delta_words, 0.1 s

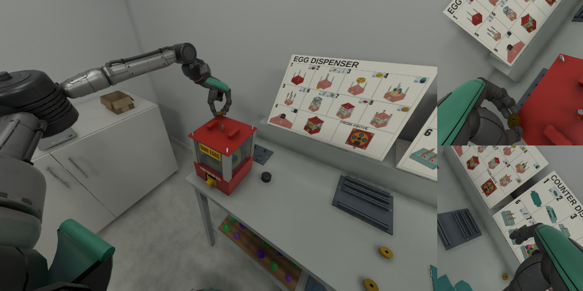R 570 221 97, -1 100 0, 16 1 99, 96, tips 15 -12 123, 24 106 124, 6 106 126, -10 41 66, -22 39 60. L -9 282 522, -3 100 -2, -88 -4 -48, 18, tips 16 -28 124, 24 -60 125, 6 -62 124, -10 -42 57, -22 -41 51. Base. Head 25 34. Camera 1308, -3 65 76, 100 5 0

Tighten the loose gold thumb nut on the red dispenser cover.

R right 1 down 1 away 1 tipaway 0 close 1t500500500i500500500m500500500r500500499l500500500 L right 4 away 1 tipnear 1 cw 26 tipright 1 close 15t500485496i499505498m500503499r500500499l500500500 B500500500 E499500
